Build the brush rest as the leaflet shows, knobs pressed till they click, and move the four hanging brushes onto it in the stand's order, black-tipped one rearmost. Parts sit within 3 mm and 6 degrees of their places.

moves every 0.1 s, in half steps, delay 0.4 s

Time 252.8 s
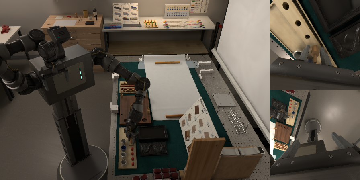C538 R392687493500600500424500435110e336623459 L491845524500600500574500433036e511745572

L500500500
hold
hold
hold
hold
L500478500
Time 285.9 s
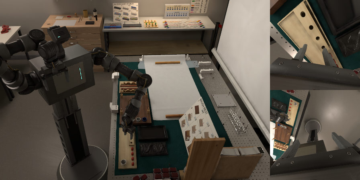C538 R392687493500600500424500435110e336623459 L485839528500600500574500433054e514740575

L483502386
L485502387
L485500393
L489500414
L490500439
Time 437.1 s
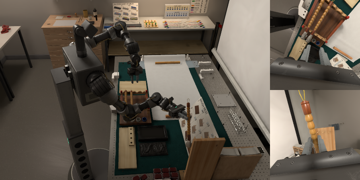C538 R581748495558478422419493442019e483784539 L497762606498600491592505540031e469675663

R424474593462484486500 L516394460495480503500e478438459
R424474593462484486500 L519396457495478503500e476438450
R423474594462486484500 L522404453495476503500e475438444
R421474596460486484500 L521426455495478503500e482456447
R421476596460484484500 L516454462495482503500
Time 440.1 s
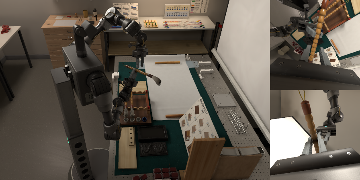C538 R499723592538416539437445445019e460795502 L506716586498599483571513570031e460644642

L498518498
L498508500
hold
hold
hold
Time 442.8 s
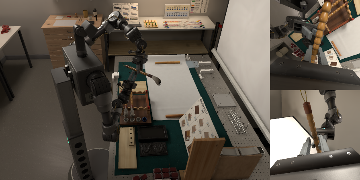C538 R498728590539417539437445445029e457795499 L506727584497599484571513570019e465651642

R588514410521508508500 L510536561500504498500
R590510412523510509500 L509542567500506498500e497516544
R590510408525510509500 L508544569502506498500
R588514408524510511500 L507550567502508500500
R588516408526510512500 L506554562502508500500
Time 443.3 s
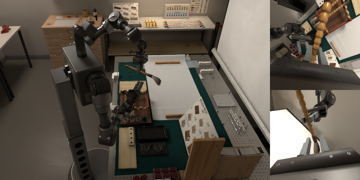C538 R511737570545414526437449441029e452794490 L507731590497599484571513569019e465652645

R588520408528512512500e506506538 L506558560502510498500
R590524408530512512500 L504560558502510498500
R590528408534514515500 L503564554502512498500
R588530408536514516500 L502568549502514498500
R586534410538514516500 L501570543503516496500
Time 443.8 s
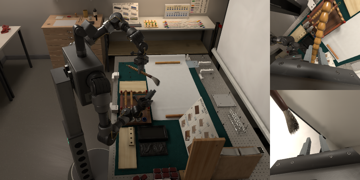C538 R532740548552415506436457437029e451794493 L508743606497599486575512565019e464658656

R586536410538514516500 L498572538503516496500
R586538411540514516500 L497576534503516496500e507538516
R581538413540516516500 L495578532502516498500
R579540416540516516500 L495578525505518497500
R576542420538514516500 L494578521505520497500
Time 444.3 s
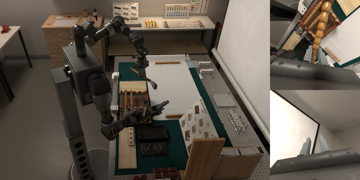C538 R553747526560423477433467434029e455795506 L509759619497599488583509555019e466667663

R575544422540514516500 L492580517505522497500
R573544423540514516500 L491582512503520496500
R573544425540514516500 L492582509503520496500e514548493
R570544429540514516500 L491582506505522497500
R567546430540514516500 L489582504505522497500
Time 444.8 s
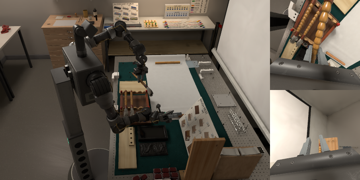C538 R572757505563442449428480434029e466793520 L508778625497600492590506542019e468678666

R565546432540514516500 L488582500505522497500
R565546432540514516500 L489582496503522496500
R565544434538514516500 L489578494505522497500
R564546436538514516500 L487572493505520497500e506568491
R560544439538514516500 L489562492503518496500e500566498
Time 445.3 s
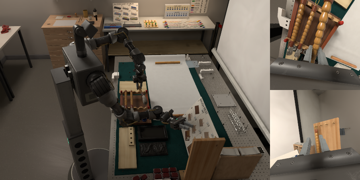C538 R589768487561469427422491438029e482787529 L506799627498600496597503525019e471690664

R547536450532510513500 L489550492502514498500e495562503
R534526466523508509500 L495536497502510498500e496548501
R518514483513504505500 L495520497e495530503
hold
hold
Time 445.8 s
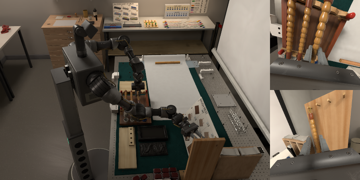C538 R604779471553500415415498447029e503774532 L503817625499600499600501508019e473705662

R498498500 L500498500
hold
hold
hold
R509500486 L500516500500502500500
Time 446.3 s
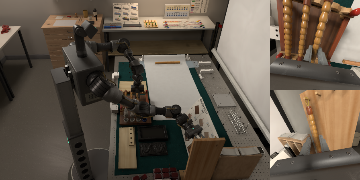C538 R607781468551509415414500449029e510768531 L502820625500600500600500505019e472712662

R516502471 L500530500e496534497
R520502461 L500540500e492548500
R520504463 L500536500e492542500
R519504465 L500530500
R519502469 L500522500
R516502471 L498518500
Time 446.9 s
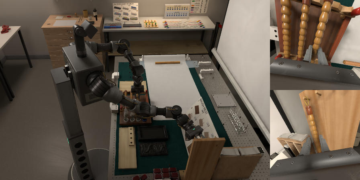C538 R609781466551508415414500449029e512768529 L502823625500600500600500504019e472714661

R513502474 L498514500
R510502484 L500510500
L500504500
L498500500500500500500
hold
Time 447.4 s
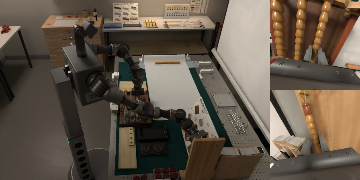C538 R613782457551509414414500449029e517763523 L503830625500600500600500505019e471722661

hold
R498500500500500500471 L500500500500500500510
hold
hold
R500498500
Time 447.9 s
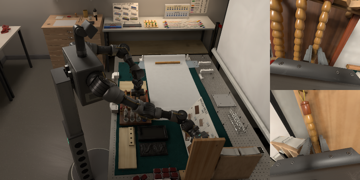C538 R615782455551509415414500449029e519762522 L503831625500600500600500505019e471723660

hold
hold
hold
hold
R499492514 L500474500500500500505
R498486528 L500446500500498500500
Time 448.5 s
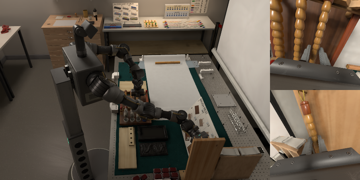C538 R615782455551509415414500449020e519762522 L503831625500600500600500505029e471723660

R495478544 L501412494500496500500
R492466547 L499398485498490502500
R486442548 L501386476496486501500e509422508
R481418545 L502388470496484501500
R472402547496500499500 L503388466495482503500
R463398552493498496500 L501388465495480503500
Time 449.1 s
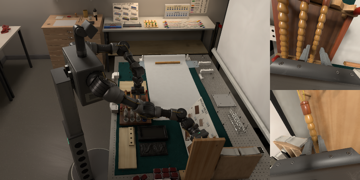C538 R615781460551509415414500449020e518762525 L503823624500600500600500506034e471717662

R450410563485496495500 L501388465495478503500
R438426573477492491500 L501388465495480503500
R429444579470490488500 L503390466495480503500e498414481
R421458584464488486500 L503388464495480503500e495404474
R419468585462486486500 L501388464495480503500e490410478
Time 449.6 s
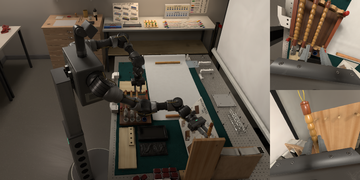C538 R609762471552507415415499448020e513765534 L503795617499600497598502519034e472699664

R416474589462486486500 L502388462495480503500e488424479
R416474589462486484500 L501390464495480503500e483416474
R416472593462486484500e412546474 L503390466495480503500e479414471
R418472591462486484500 L503388466495480503500
R416472591462486486500 L504388462495480503500e475426470
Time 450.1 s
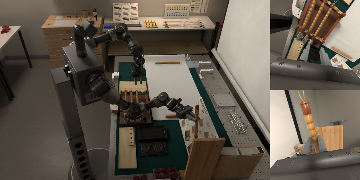C538 R592748491559483421420493441020e493779538 L504768609498600493593504536034e471679661

R418474591462484486500 L504390460495478503500e471422463
R416474593462484484500 L504392460495478503500e471428461
R415474595460484484500 L503394456493476503500e476442460
R415476595460486484500 L504402452493476503500e476446456
R415476597460486484500 L505426454496478501500e478454457
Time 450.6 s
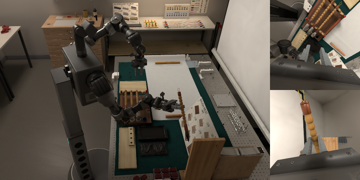C538 R572742513564455438426483435020e472790533 L505741600497599488586508551034e466660654

R415476597462484484500 L504454460496482501500e487470465
R415478597462484486500 L501482476e498490481
R414478599460484486500 L502494490
R414480599460484484500
R412480598462484484500 L502500502500500500500
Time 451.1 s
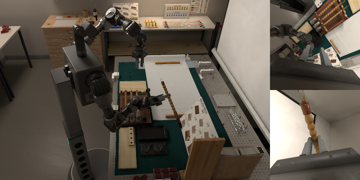C538 R552736535564433463431471433020e457795522 L506717590498599484574512566034e460644644

R413480596462484484500
R413480596462484484500 L498500500
R410482598460484484500
R410484598460484486500
R412484598462484486500
